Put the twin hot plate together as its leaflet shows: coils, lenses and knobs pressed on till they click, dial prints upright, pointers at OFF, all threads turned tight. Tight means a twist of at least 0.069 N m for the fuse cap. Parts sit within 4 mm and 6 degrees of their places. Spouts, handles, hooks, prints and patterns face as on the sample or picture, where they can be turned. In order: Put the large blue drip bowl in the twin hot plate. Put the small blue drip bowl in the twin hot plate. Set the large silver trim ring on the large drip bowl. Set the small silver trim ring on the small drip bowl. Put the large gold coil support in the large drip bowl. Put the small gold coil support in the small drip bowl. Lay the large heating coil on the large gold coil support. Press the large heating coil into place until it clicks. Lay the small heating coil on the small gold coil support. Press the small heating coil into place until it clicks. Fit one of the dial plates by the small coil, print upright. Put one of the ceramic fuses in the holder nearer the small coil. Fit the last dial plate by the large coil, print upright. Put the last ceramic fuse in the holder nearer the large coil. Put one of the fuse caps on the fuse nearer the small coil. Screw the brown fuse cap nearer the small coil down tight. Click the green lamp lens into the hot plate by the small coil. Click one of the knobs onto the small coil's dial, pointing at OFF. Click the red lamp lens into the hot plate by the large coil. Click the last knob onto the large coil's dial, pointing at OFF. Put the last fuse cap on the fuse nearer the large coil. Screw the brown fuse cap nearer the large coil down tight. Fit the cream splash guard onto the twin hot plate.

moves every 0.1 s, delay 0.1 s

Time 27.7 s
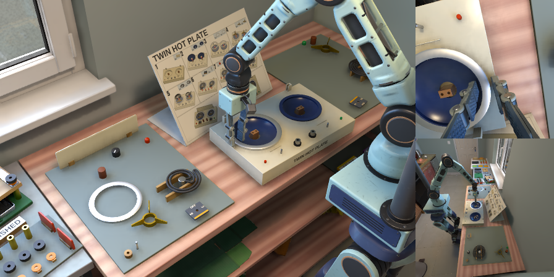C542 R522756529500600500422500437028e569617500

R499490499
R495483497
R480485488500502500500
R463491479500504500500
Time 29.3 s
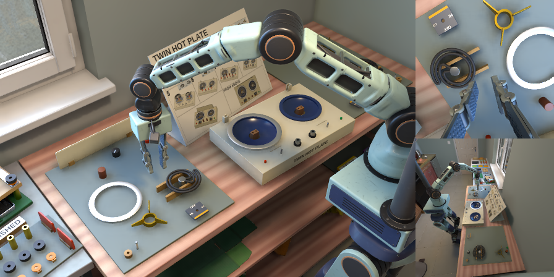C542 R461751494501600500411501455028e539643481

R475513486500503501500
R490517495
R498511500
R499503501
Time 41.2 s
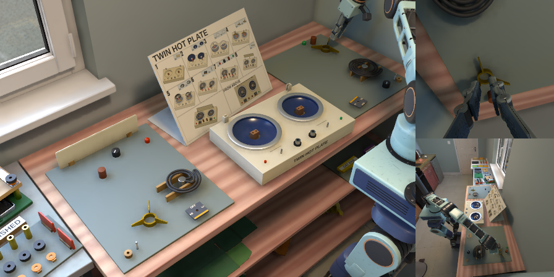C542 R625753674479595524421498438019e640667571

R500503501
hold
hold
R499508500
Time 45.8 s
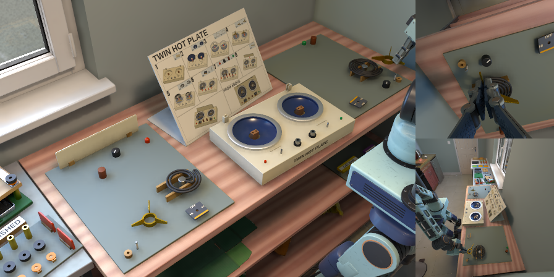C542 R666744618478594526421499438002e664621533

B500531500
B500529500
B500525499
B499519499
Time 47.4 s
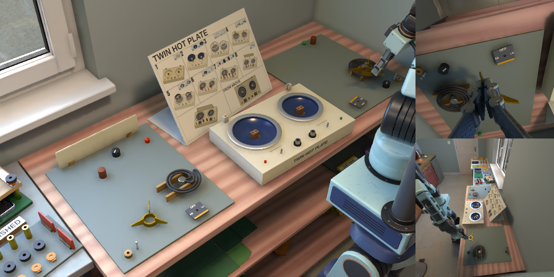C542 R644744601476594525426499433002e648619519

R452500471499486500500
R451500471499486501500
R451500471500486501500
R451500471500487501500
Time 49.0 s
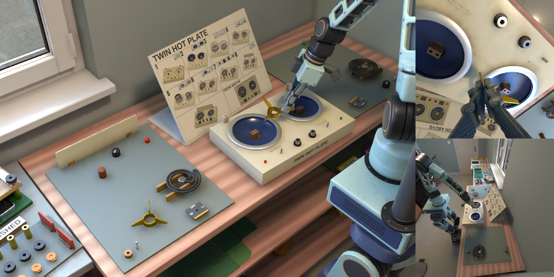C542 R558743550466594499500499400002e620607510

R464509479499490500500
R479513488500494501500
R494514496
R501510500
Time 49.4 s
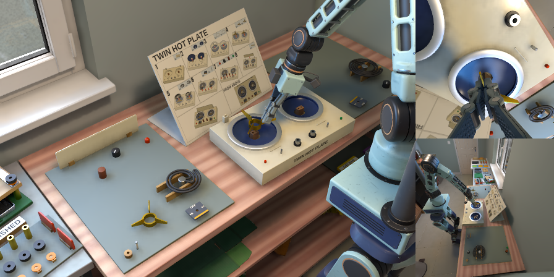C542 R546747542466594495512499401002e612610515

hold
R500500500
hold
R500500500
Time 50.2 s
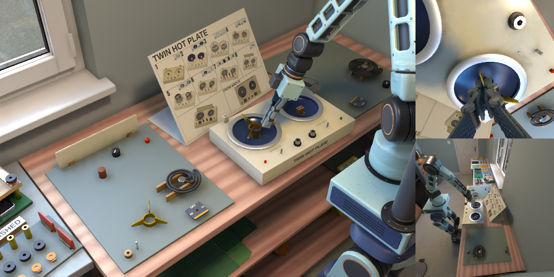C542 R546751542466594495512500401002e612612518

R500508500
R500509500
R500508500
R500508500
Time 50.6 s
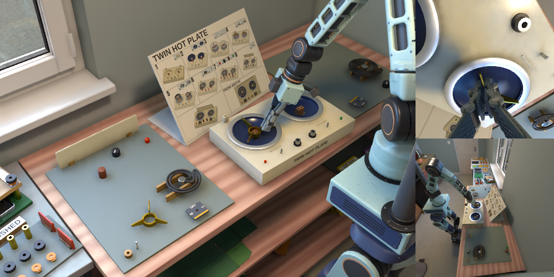C542 R546755542466594496512500401002e611614521

R501505500
hold
hold
hold
R500500500500500500513
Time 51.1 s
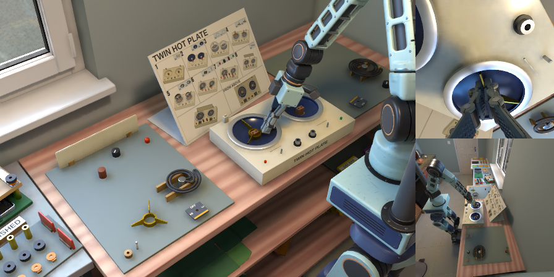C542 R546757542466594496512500401002e610615523

hold
hold
hold
R499495500
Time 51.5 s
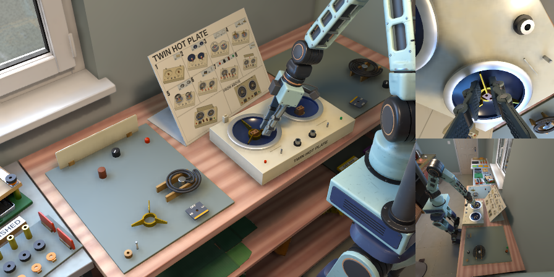C542 R546757542466594496512500401019e610615523

R499486499500501500500
R492482493500505499500
R480487483500511497500
R470493476500515496500
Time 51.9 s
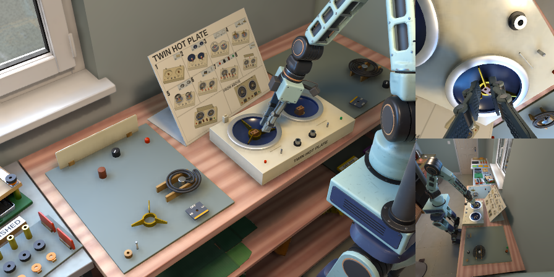C542 R545752541466594497509500400019e610612518

R467497474500516496500
R468498474500517496500e461495468
R466498473500518496500e463498468
R466499473499518496500
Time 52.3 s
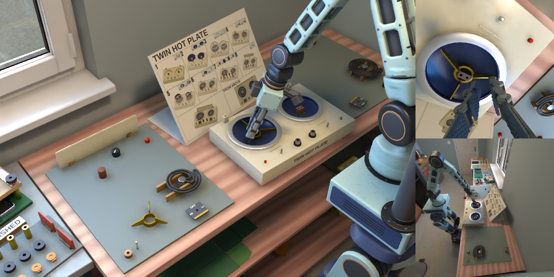C542 R532750531472596504486500401019e592608505

R466499472499518497500
R466499472499518497500
R466499471498518497500
R466499471498518497500
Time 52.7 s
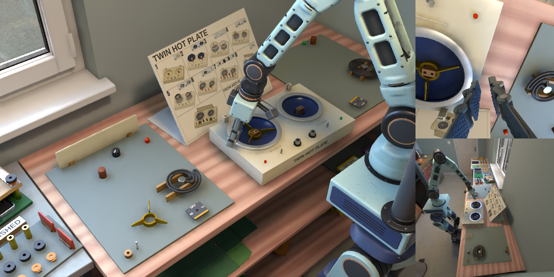C542 R517750520480598509460501408019e577609490

R465499471498518497500
R465498471498518497500
R466499471497518497500
R467499472497518497500
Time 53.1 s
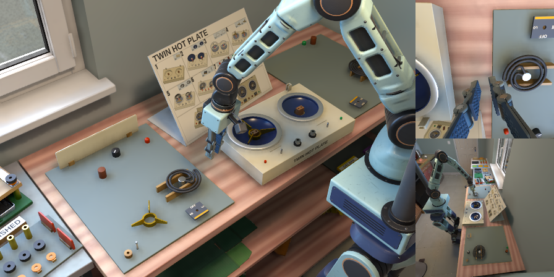C542 R502749507488599511437501423019e565614478

R466499472497518498500
R465499471497518498500
R466499471497518498500
R467499472497517499500
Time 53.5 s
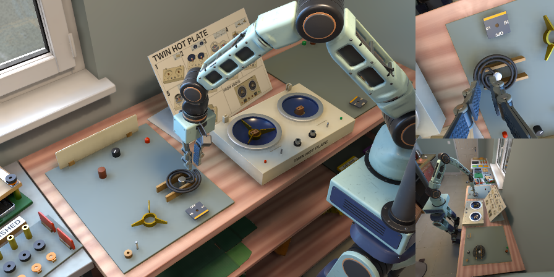C542 R488749495495599509418501442019e555621469

R466499472496518499500
R466499472496518499500
R465499472496518499500
R467501473496517500500
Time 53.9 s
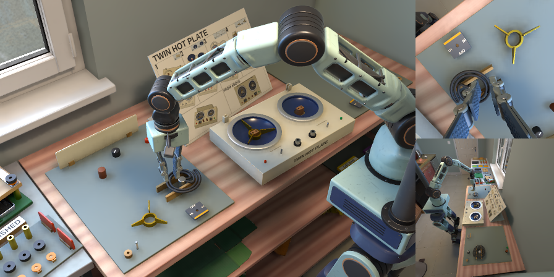C542 R473748483500600505406502466019e546631464

R469505475497516500500
R477510481498512500500
R488515489498506501500
R497514498
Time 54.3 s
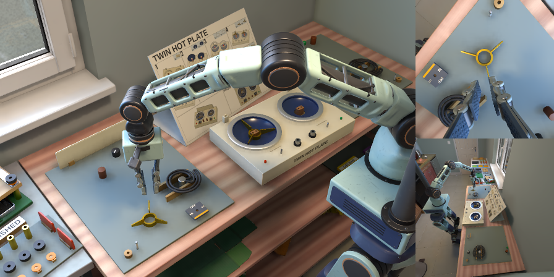C542 R460751473502600501401502488019e538644461

R500508501
hold
hold
hold
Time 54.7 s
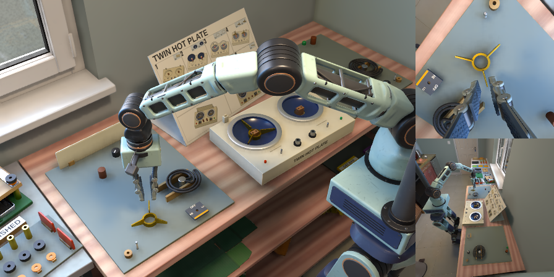C542 R459755472501600500401501490019e537646461

hold
R500508500
R500517500500501500500
R500523500
R500524500
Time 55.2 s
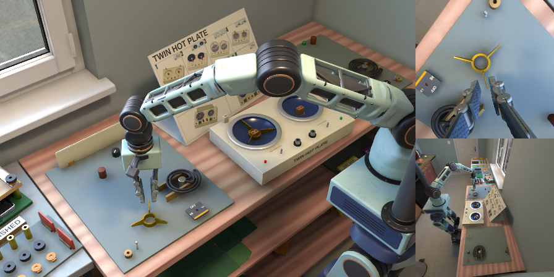C542 R459758472501600500400501490019e537647461

R500520500
R500514500
R500507500
hold
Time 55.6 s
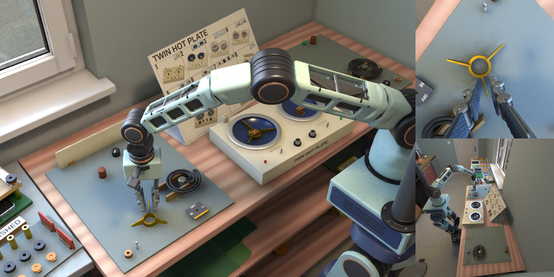C542 R459766472501600500400501491019e534652461

hold
hold
R500500500500500500481
hold
hold
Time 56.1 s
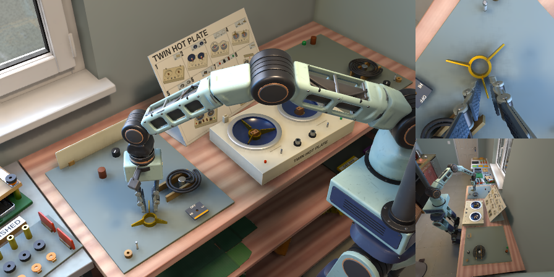C542 R460767472501600500400501490016e534652461

hold
hold
hold
hold
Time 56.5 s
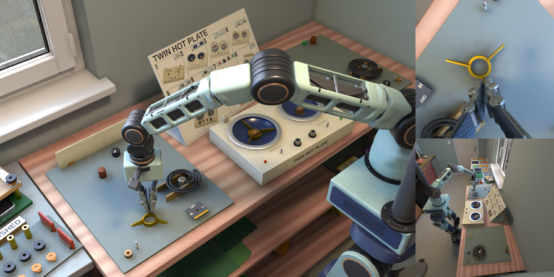C542 R460767472501600500400501490002e534652461

hold
R500496500
R500489500
R505481505500499500500
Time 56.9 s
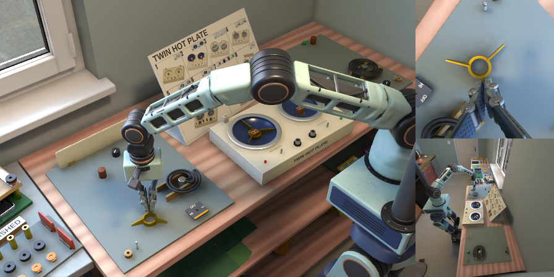C542 R459766472501600500400501491002e535652461

R515476514500498500500
R525476524500497500500
R532481531500496499500
R536484535500495499500
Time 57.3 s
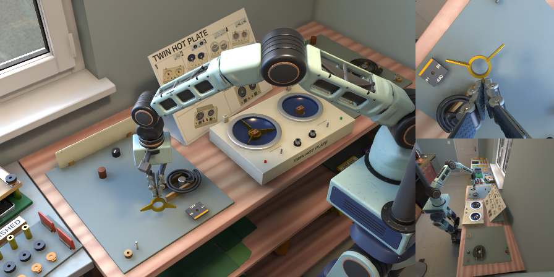C542 R467756479500600500401500487002e540642463

R537486536500494499500
R538485537500494499500
R539485537500495499500
R538486536500495499500
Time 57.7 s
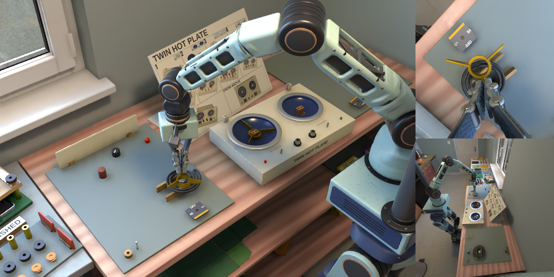C542 R483750495500600500402500479002e549628471

R538489536501495499500e520481513
R538491538501495499500e520483513
R539492538500495500500e520485516
R539494538500494500500
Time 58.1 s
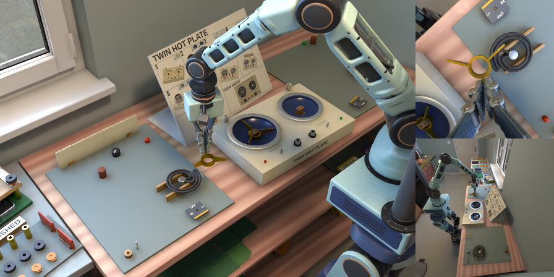C542 R498746509501600500404501472002e558619478

R540497538500494499500
R538499537500495499500
R538500537500495499500
R539500537500495499500
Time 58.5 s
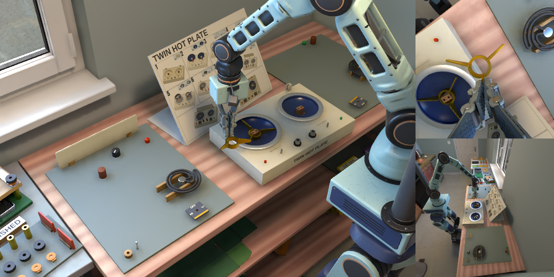C542 R517744527500600500407500463002e567614486

R539499538500494500500
R539500538500494500500
R539500537501495500500
R539500538501495499500
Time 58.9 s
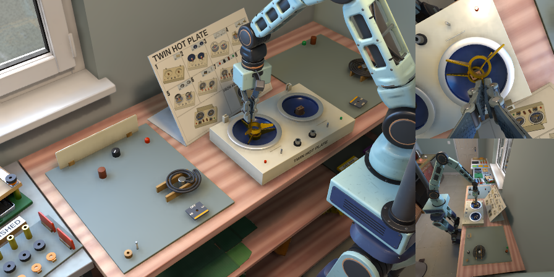C542 R534744543500600499410500455002e574612494

R539500538500495499500
R539500538500495500500
R540500538500494500500
R540500538501494500500
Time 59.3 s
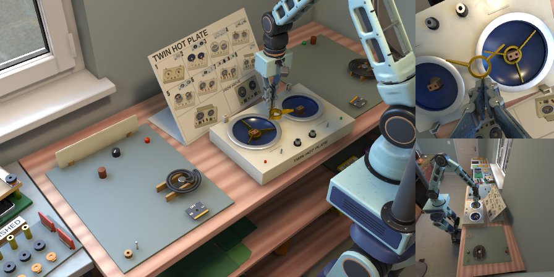C542 R551744559500600499414500449002e581612503

R539500538501495499500
R536503535500495499500
R531508530500496500500
R521512520501497500500
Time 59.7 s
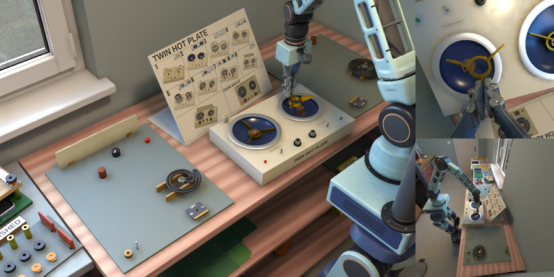C542 R567745575500600499419500442002e587614512

R510514509
R502512502
R500506500
hold
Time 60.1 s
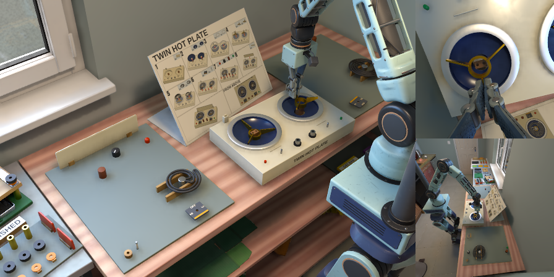C542 R571750579501600500420500440002e588618518

hold
R500504500499500500500
R500508499498499500500
R500510500
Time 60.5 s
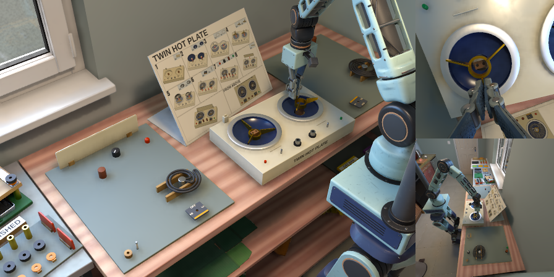C542 R571751578501600499420500440002e588618519

R500508500
R499507500
R500508500
R500509500
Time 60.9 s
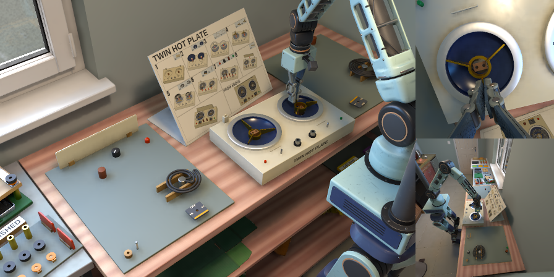C542 R571755578500600498420499439002e587620521

R500509500
hold
hold
hold
